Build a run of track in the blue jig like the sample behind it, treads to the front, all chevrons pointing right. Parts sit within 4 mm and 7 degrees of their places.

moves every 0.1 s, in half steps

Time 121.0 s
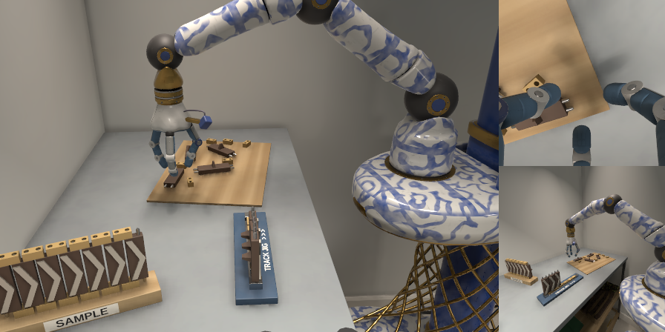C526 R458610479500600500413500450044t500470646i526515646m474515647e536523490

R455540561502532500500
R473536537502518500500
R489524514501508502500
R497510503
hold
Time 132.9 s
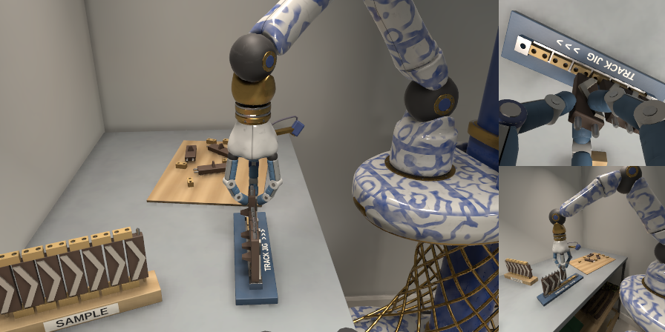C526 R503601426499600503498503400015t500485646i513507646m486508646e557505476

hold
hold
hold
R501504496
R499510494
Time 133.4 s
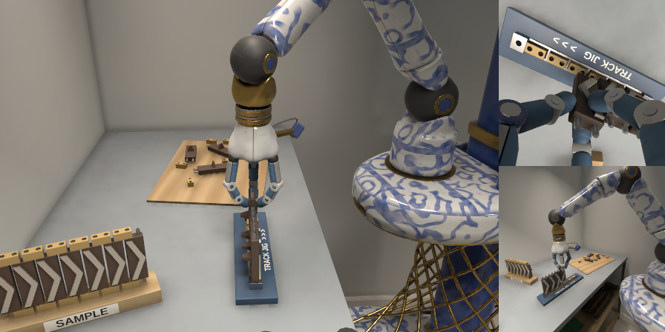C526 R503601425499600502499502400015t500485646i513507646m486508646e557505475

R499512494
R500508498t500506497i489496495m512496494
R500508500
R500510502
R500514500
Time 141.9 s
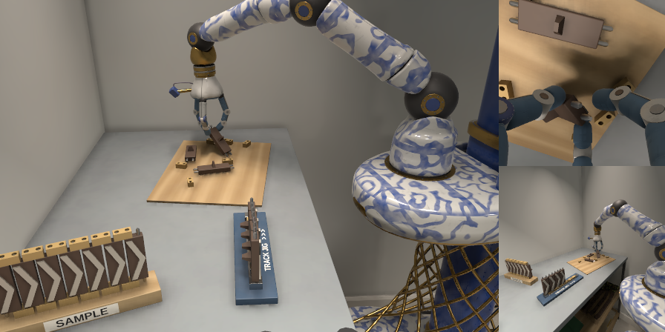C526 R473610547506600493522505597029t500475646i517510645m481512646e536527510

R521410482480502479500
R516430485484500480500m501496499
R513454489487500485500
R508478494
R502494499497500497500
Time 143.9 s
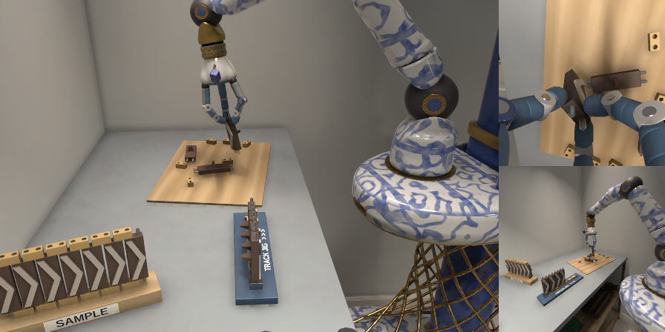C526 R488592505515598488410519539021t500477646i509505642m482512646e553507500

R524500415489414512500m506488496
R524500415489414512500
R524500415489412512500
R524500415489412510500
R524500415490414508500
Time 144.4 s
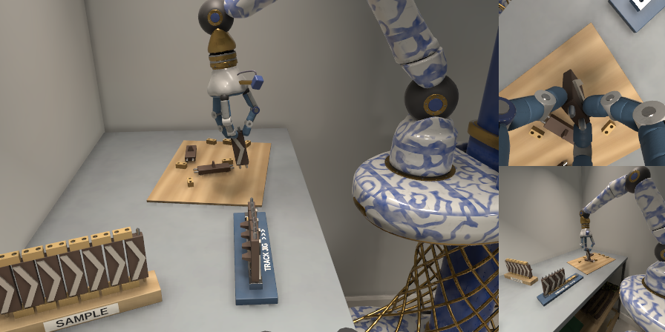C526 R494593483514599491409509460021t500476646i509505642m481512647e560502495

R526500416490414508500
R526500416489414510500
R524504415489412510500
R524506415492412508500
R523510417492416506500
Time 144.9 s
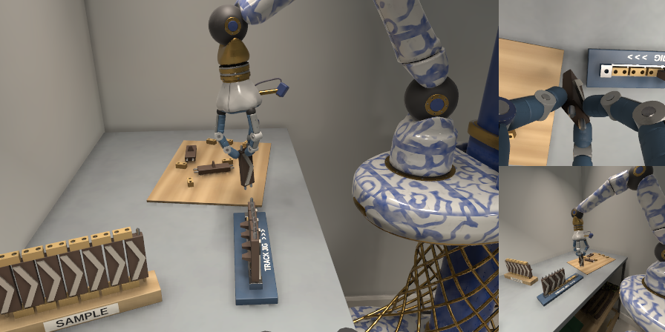C526 R500594460512599494466498406021t500476646i508505642m481512647e563500490

R524516425493424504500
R516522448495448505500
R509524471495472503500
R503516488498488501500
R500506498500496500500
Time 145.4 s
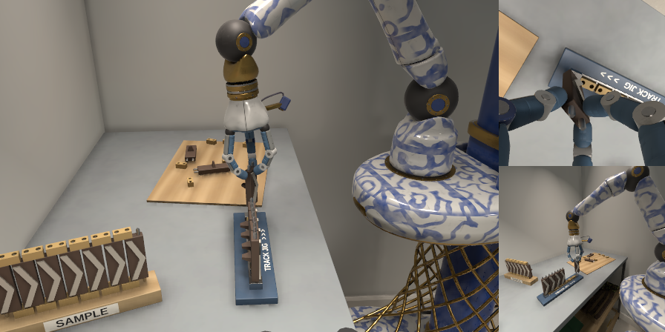C526 R503599450511599495501495400021t500476646i508505642m481512647e560501488

hold
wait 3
R500500502
hold
hold
hold
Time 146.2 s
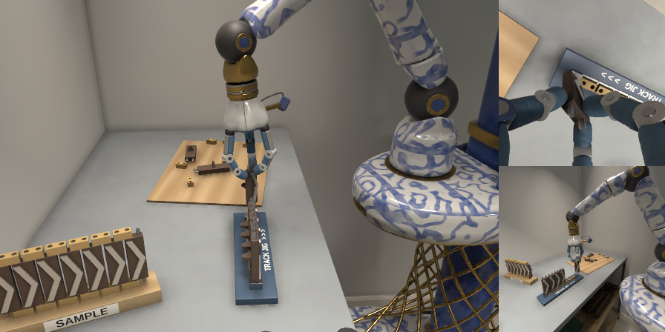C526 R503599450511599495500495400021t500476646i508505642m481512647e560501488

R502504500499500504500
R503508503497500505500
R503508503
R502506500
R500506498
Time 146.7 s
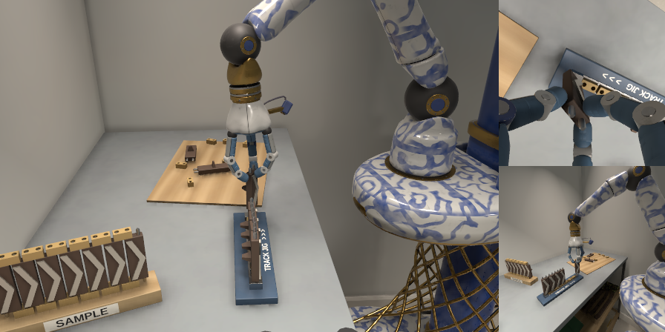C526 R503601450509599493500493400021t500476646i508505642m481512647e561501488

R500508500
R500514500
R500516498
R500510498
hold
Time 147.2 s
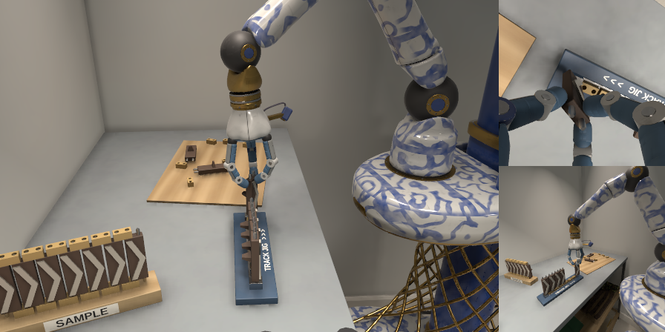C526 R503604450509599493501493400021t500476646i508505642m481512647e560502488

hold
R500500500t500506498m506493497
Rt500502499m502497499
Rt500499500i501500500m499500500
Rt500499500i501501500m499500500
Rt500498500i502501500m498501500
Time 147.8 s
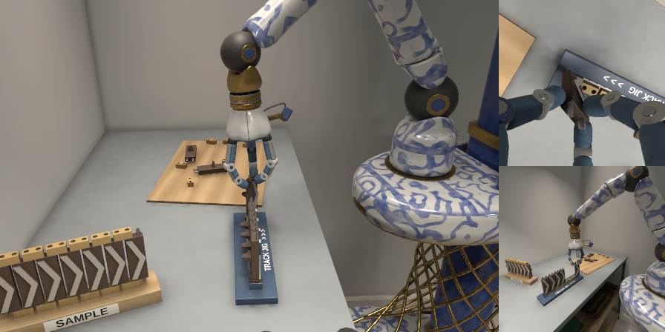C526 R503604450509599493500493400024t500475647i509505642m480513647e560502488

Rt500498500i503502501m498501500
Rt500495500i507504502m495502500
Rt500496500i511506503
Rt500499500i511506503
Ri509505502
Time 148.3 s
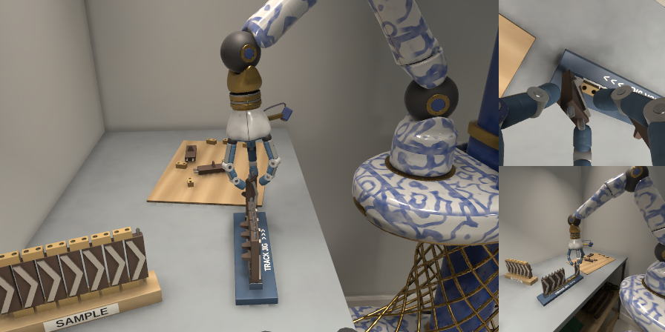C526 R503604450509599493500493400038t500470647i519511645m475515647e560502488

hold
R500500502505510505500i503502501
R497500503508524508500t500503500i499499501m503497499
R499504504510546511500t500502500i499500500
R501508506510560511500t500505498i494497498m508495497
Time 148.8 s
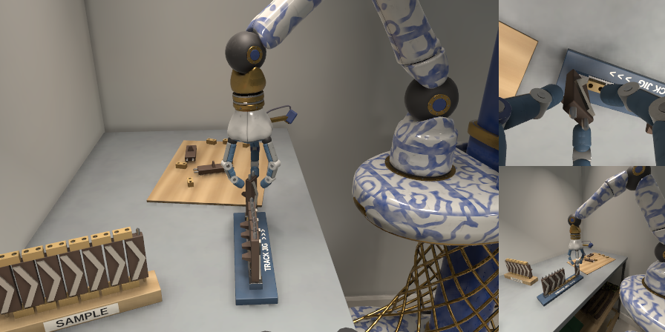C526 R503604451503600497482498402038t500473647i523513646m477513647e562500486

R503508507506554508500t500501500i499500500m501500500
R503508505501538502500t500503499i497498499m503499499
R501504502500520500500t500500501i501500501m499500501
Rt500505501i496497501m505497501
Rt500510501i492495501m508495501
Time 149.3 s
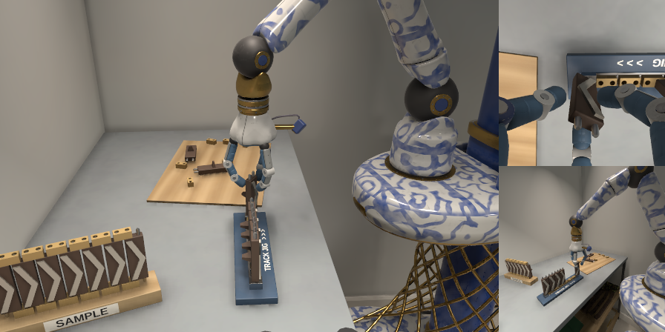C526 R503606452500600500454500411031t500476646i520512646m480511646e564500484

Rt500502499i497498499m503499499
Rt500506497i491495496m508496496
Rt500504500i496498500m503499500
Rt500502500i497499500m503499500
Rt500504499i493497497m507496497
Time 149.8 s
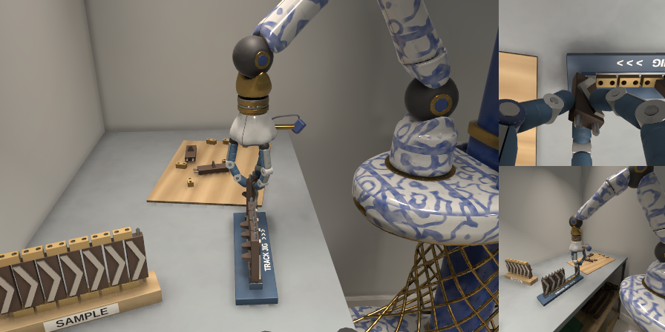C526 R503606452500600500454499411017t500484646i515508647m485508647e564500484

Rt500506497i489494494m511494494
Ri490495494
Rt500506497
Ri491496495
hold
hold
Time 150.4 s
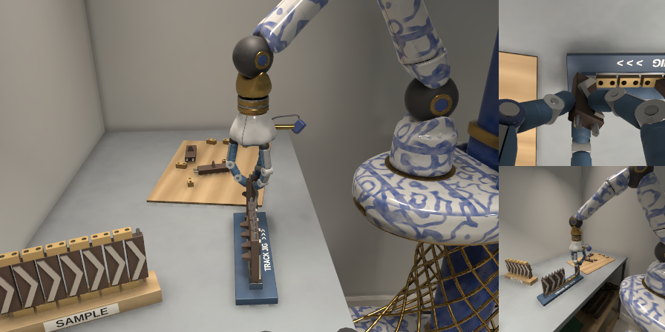C526 R503606452500600500454500411015t500485645i514507645m486507646e564500484

R500488500
R500476498500498500500
R499470485500488500500
R500472467500474498500
R498482440500452498500
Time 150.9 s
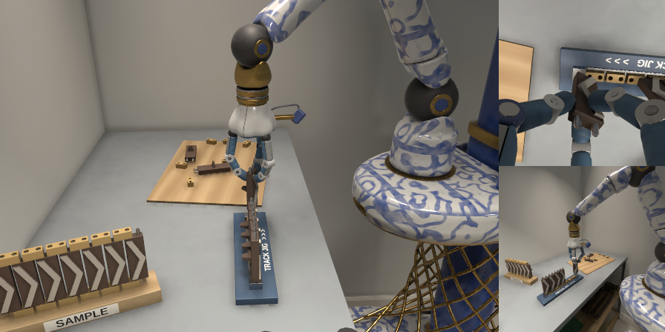C526 R503600447500600500467500406015t500485645i514507645m486507646e565499483

R498496421500436498500
R498504430500442500500
R499504451500460500500
R500502475500480500500i490497496m511496495
hold
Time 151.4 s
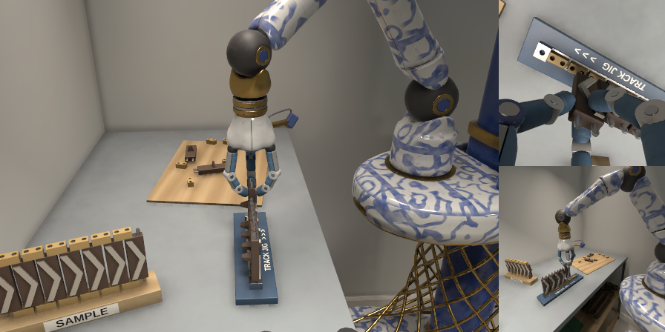C526 R502600434501600501504501400015t500485645i514507646m487507646e559503479

hold
hold
R499506496
R498512491
R497512493
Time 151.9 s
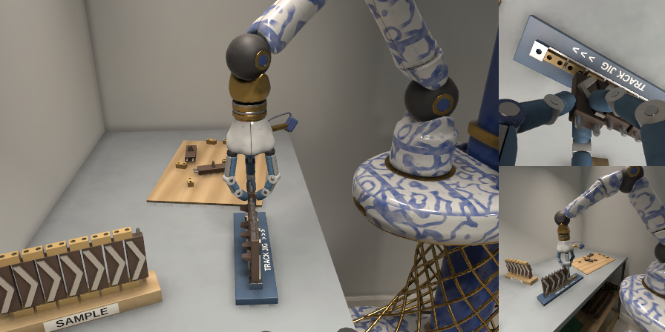C526 R502602432501600501504501400015t500485645i514508646m487508646e558504479

R499508498
R500506500
R500508500
R500514500
R500516500
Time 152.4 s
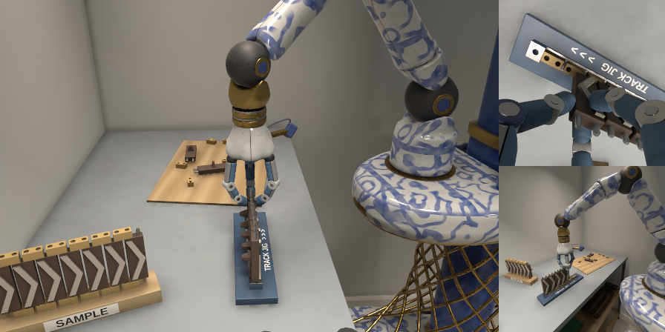C526 R502605432501600501504501400015t500485645i514508646m487508646e557504478

R500510500
hold
hold
Rt500502499i495498498m506498498
Rt500500499i499500500m501500500
Rt500499500i501500500m499500500
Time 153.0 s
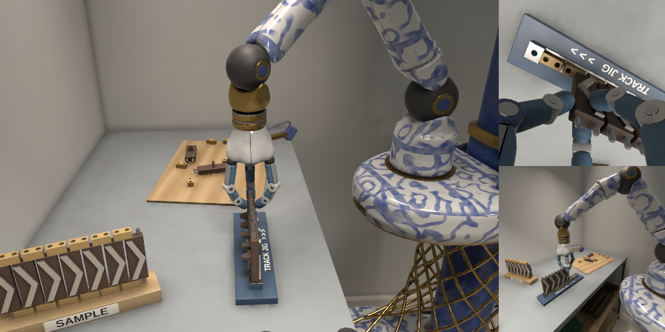C526 R502606432501600501504501400017t500484645i515508646m486508646e556505478

Rt500499500i501501500m499501500
Rt500498500i502501499m498501499
Rt500497500i502502500m498502500
Ri502502500m498502500
Rt500498500m497502500
Rt500498501i502501501
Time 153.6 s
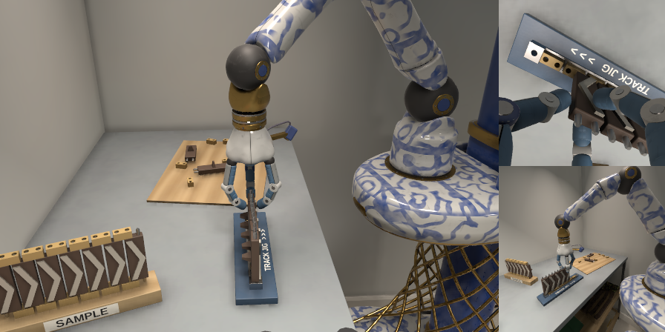C526 R502606432501600501504501400025t500480645i518510646m482510646e556505478

Rt500498501m498501500
Rt500498501
Ri501501500m499500501
hold
R500492500t500494500i505503500m495503500
R500478502500498500500t500493500i505503500m495503500
R500460510500496500500t500495500
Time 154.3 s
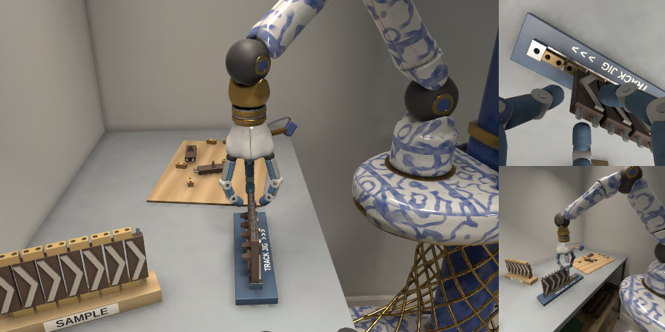C526 R502603433501600501505501400038t500472646i523513647m477513647e557504478

R497442522500494500500
R492448541500490500500i501501500
R489476565500484500500
R486504587500478500500
R483518601500474500500
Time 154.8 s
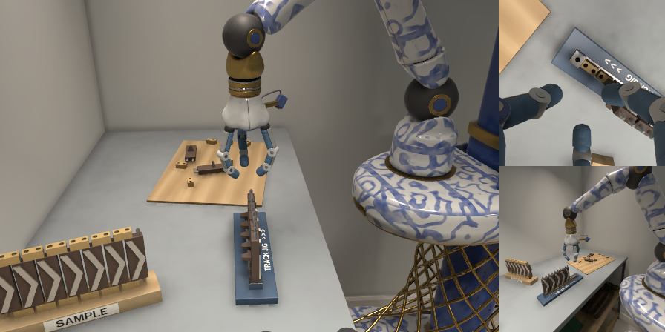C526 R499596449500600500519500402041t500472647i524514647m476514647e563500485

R481522607500472500500
R481524608500472500500
R483524609500472500500
R483524609500472500500
R481524608501472502500e493508548
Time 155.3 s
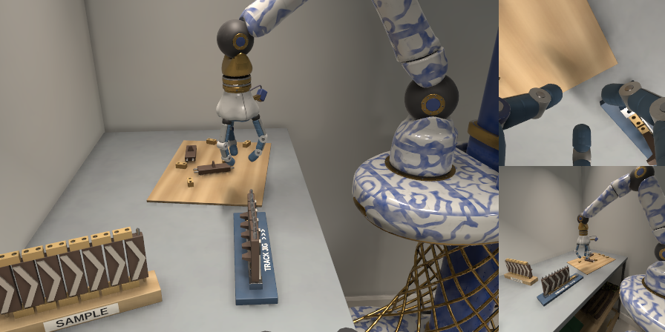C526 R495603478501600500544499410041t500472647i524514647m476514647e563500496

R481524608501472502500
R483524609500472500500
R483524609500472500500
R482528605501474502500
R484534595501476502500
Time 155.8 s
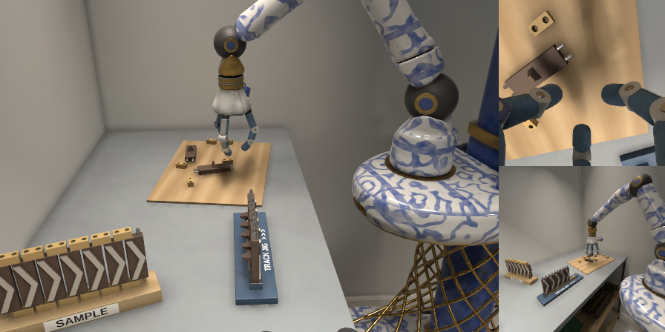C526 R490610506500600500565500424041t500472647i524514647m476514647e560504509

R487536571500480500500
R493534539
R497526514502496500500
hold
hold
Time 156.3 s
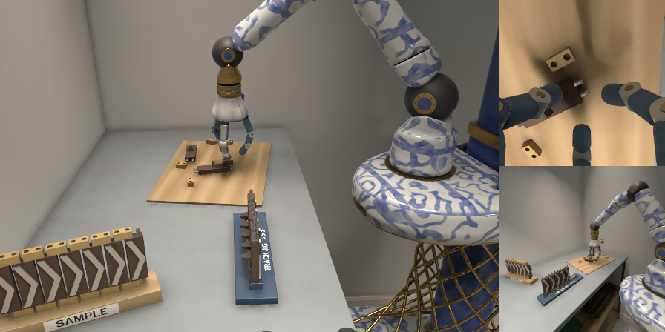C526 R489616514500600500570500429041t500472647i524514647m476514647e556509515

hold
R500514498500502500500
R500528498
R500536500500502502500
R500536500
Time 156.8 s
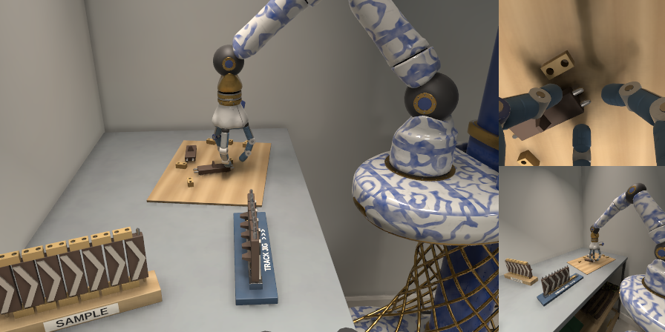C526 R489622514499600500569500428041t500472647i524514647m476514647e554510516

R500528498
R500518498
R500508500
hold
hold
Rt500503500i497498500m503499500
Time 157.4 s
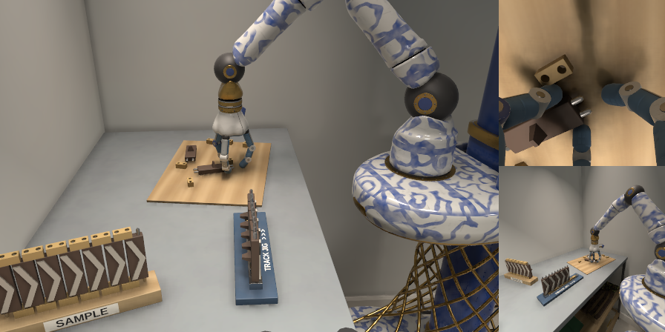C526 R489626514499600500569500428040t500472647i524514647m476514647e552512516

Rt500505500i495497500m504497500
Rt500502500i498499500m502499500
Rt500503499i496498498m504498498
Rm504498498
Rt500503499i497498499
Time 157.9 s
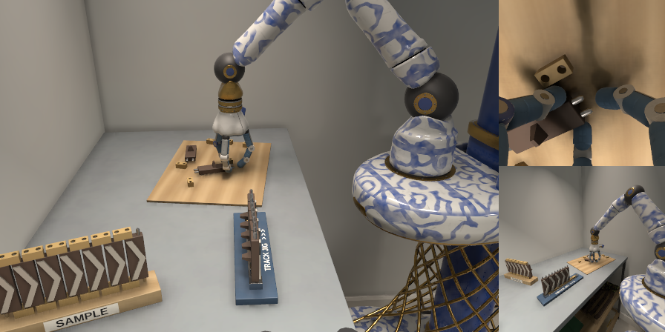C526 R489626514499600500569500428031t500475646i519511645m480513646e552512516

hold
hold
R500482500m502497500
R498462500499500504500
R492434498498500510500
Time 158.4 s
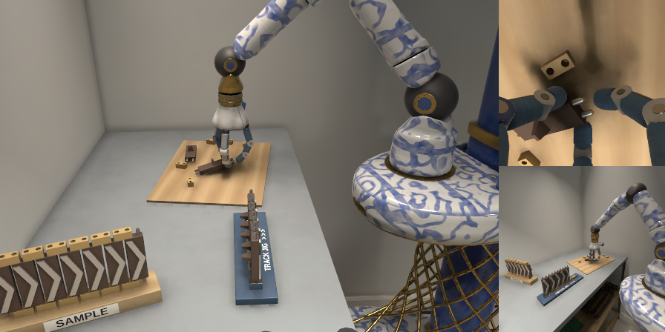C526 R488620514497600499569501428030t500476646i518510645m480513647e554510516

R486414497496500516500
R481406495495500523500
R477410495494500527500
R479430495493500523500
R484454496494500515500
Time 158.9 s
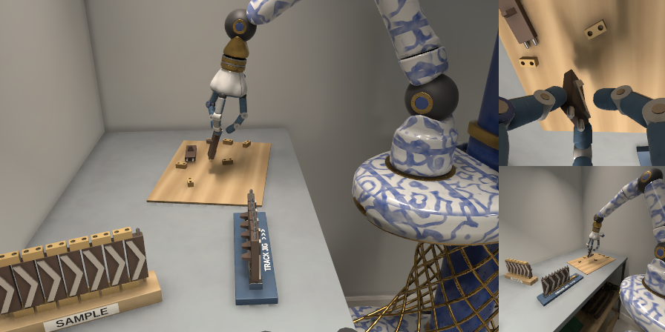C526 R483599512478597495568512428030t500476646i518510645m480513647e568501513

R490478498498500508500
R497492497499500504500m502496499
R500500500
hold
hold
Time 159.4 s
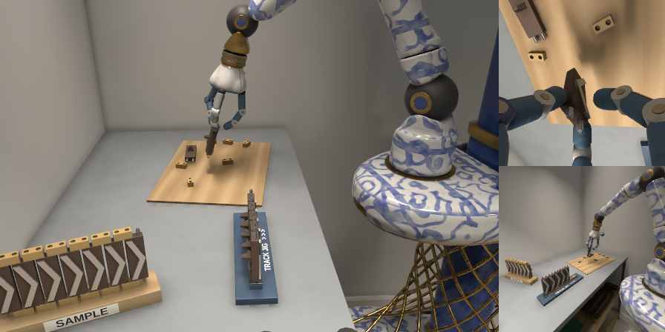C526 R482597512475597494568513428030t500476646i518510645m480512647e570500512

hold
R504488491499502498500t500505498i496498498m506494497
R507476477499508496500t500508497i492496497m510492495
R519474445498518491500i493496497
R530480415495528486500t500509497i495497498
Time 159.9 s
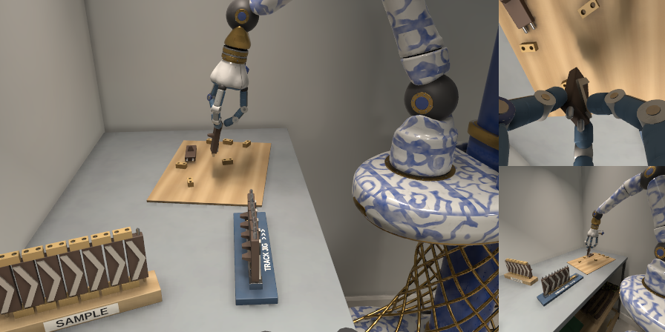C526 R485593504479598495561509421023t500477646i511507643m482513646e572498509

R535490395493536484500m507490496
R536496389494538482500
R539500388494538480500
R539502388496538481500
R538504390498538481500
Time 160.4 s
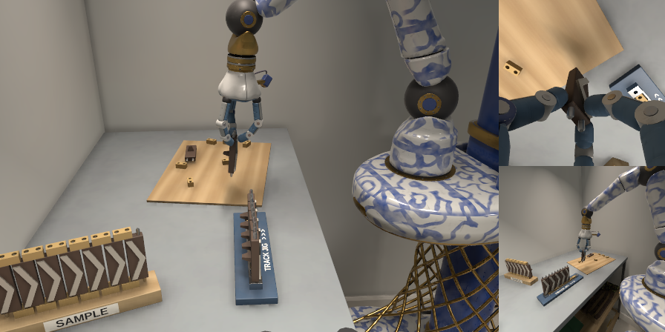C526 R495592474493600496531498405021t500477646i510506642m482513646e571496497

R538506390498538481500m506488495
R537512394498536483500
R533518405499532485500
R524524434500522490500
R512526466499512494500
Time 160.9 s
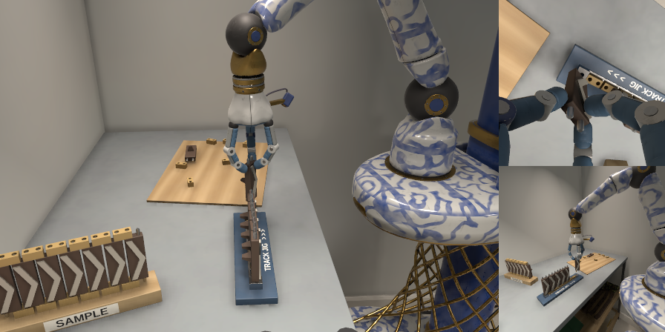C526 R503597451504600497504496400022t500477646i510506642m481512646e565499489

R505516489499506498500
hold
hold
hold
R500504500503500503500
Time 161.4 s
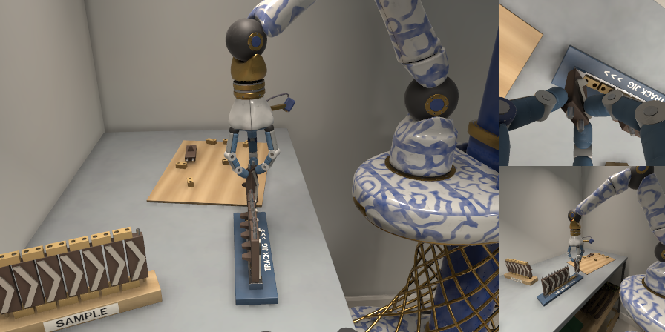C526 R503599450505600496502496400022t500477646i510506642m481512646e564500489

R500506498509500506500
R500508498
R502510500503500503500
hold
R500502498
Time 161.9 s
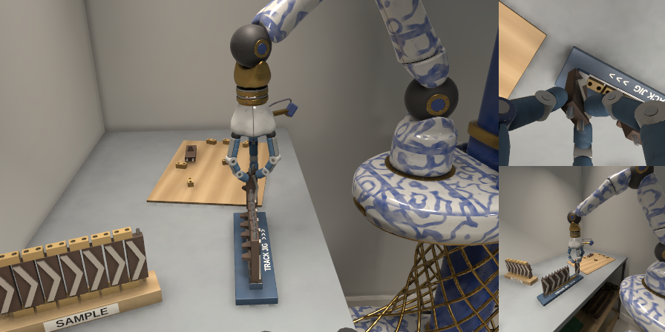C526 R504601450502600500502500400022t500477646i510506642m481512646e564500487

hold
hold
R500500502m506488496
hold
R500504502
R500508500
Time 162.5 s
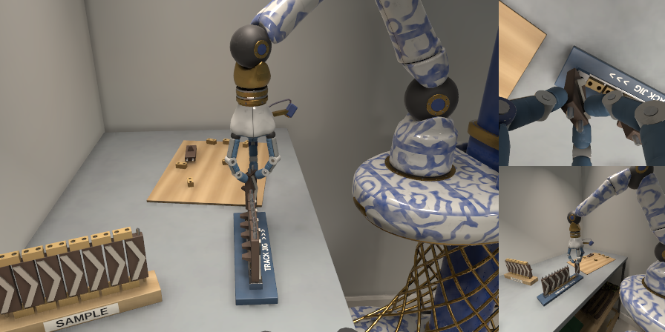C526 R503601450501600500502500400022t500477646i510506642m480511647e563500487

R500514500
R502518499
R502518499
hold
hold
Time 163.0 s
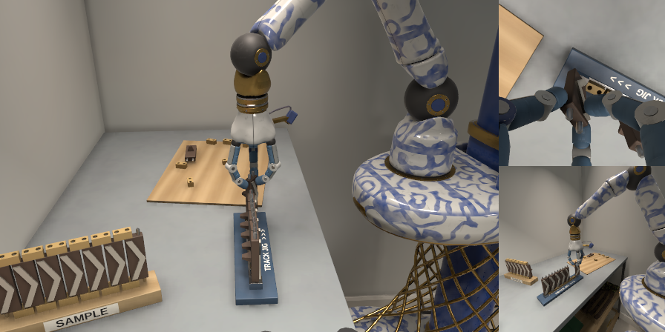C526 R504604450502600500502500400022t500477646i510506642m480511646e562500487

hold
Rt500506498m506493497
Rt500502499m502497499
Rt500499500m499500500
Rt500499500i501501500m499500500
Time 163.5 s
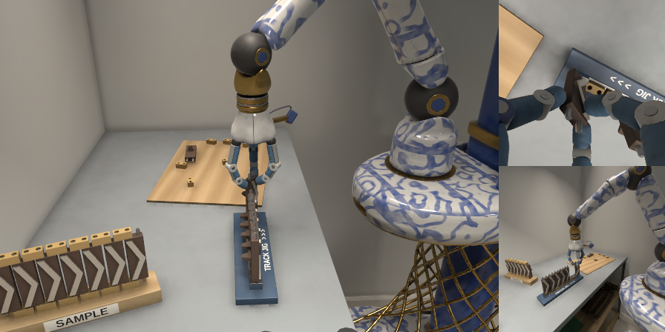C526 R504604450502600500502500400024t500475646i510506642m479512647e562500487

Rt500499500i502501500m498501500
Rt500498500i503502501m498501500
Rt500496500i504502501m496502500
Ri505503501m497501500
Rt500499500i509505503
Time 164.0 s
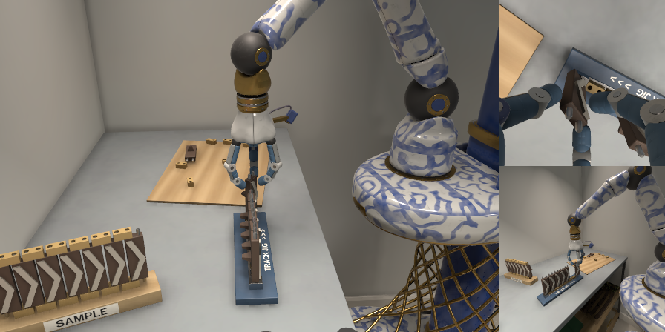C526 R504604450502600500502500400034t500471647i515509643m475514647e562500487

Ri509505503
R500500500500502500500i508504503
R497498503500514500500
R495498505500528502500t500503500i499499501m503499500
R496502507500550502500t500502500i498499500m504499499
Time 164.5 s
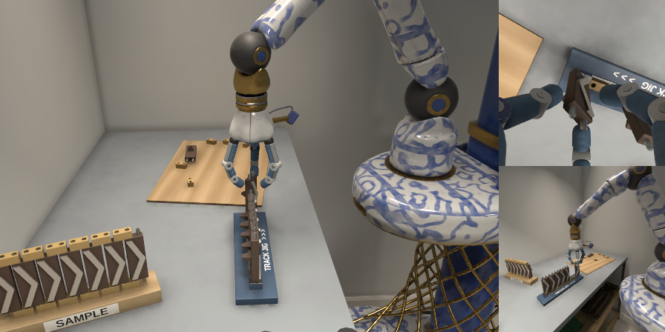C526 R503604451501600500487500401038t500473647i522513647m476514647e562500487

R500508508500566502500t500505498i493496497m508496497
R502510509500558502500t500501500i499500500m501499500
R503508507500540500500t500503499i497498499m503498499
R503504503500520500500t500500501i501501501m499500501
Rt500505501i496498501m505497501
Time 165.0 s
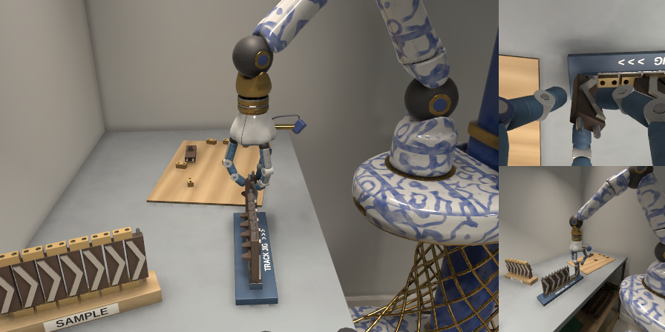C526 R503606452500600500451500413030t500476646i519511646m480511646e564500485

Rt500510501i493496501m508496501
Rt500503499i496498499m504498499
Rt500501500i499499500m501499500
Rt500501500i499500500m501499500
Rt500505499i495497498m506497498
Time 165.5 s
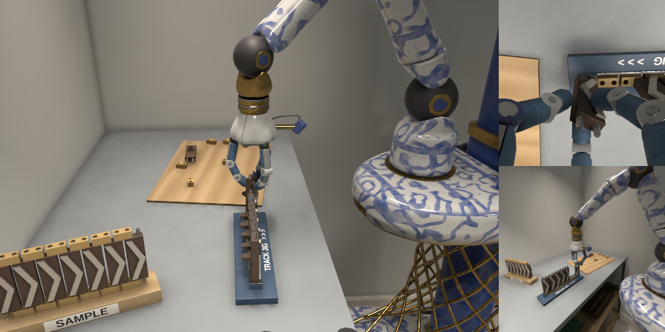C526 R503606452500600500451499413019t500483646i515509647m485508647e564500485

Rt500508497i490495496m510495495
Rt500508496i489494494m512494494
hold
hold
R500488500t500506498
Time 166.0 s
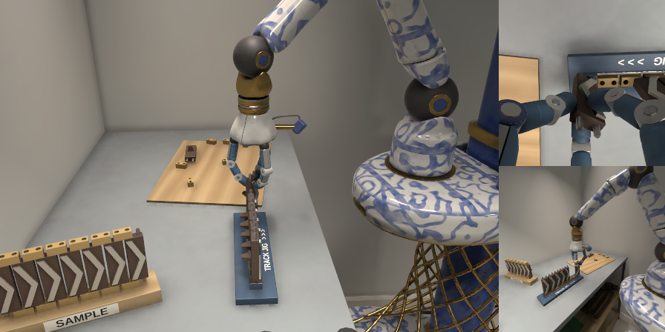C526 R503606452500600500451500413014t500486645i514507646m486507646e564500485

R500476500500498500500
R498470491500488500500
R496472481500470498500
R496486466500446498500
R494498455500430498500
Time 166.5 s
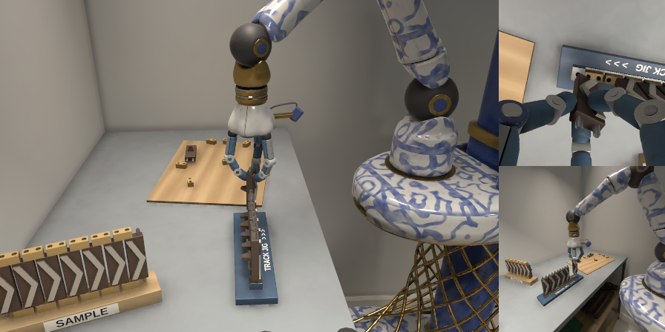C526 R503600447501600500478500402014t500486646i514507646m486507646e564499485

R495502460500438498500
R497502470500456500500
R499502485500478500500
hold
Rt500506497i489496495
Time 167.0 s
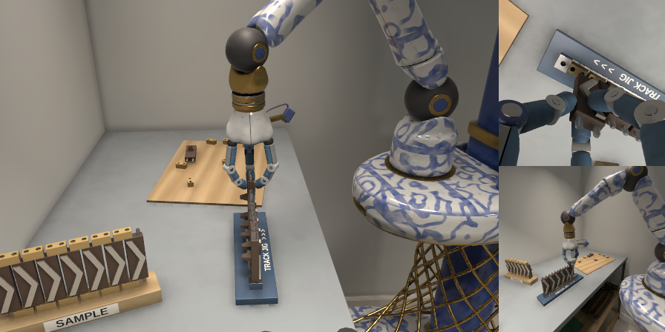C526 R502601442502600501506501400014t500486646i514507646m486507646e560502484

hold
hold
R499504498e494504507
R497510495
R497510497
